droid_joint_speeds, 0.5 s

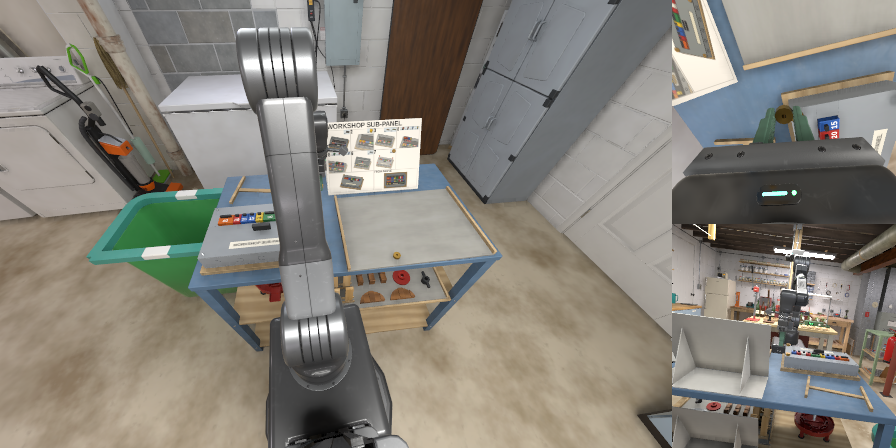R joints 1 38 79 0 64 -81, 584 -77 145, -1 0 -100, -98 18 1, 25. Torso joints 457. Camera -90 -15 667, 66 -12 -74, -18 -98 0

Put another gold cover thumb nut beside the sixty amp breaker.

[-0.53, 0.00, -0.01, 0.01, 0.00, -1.02, 1.00, 0.000]
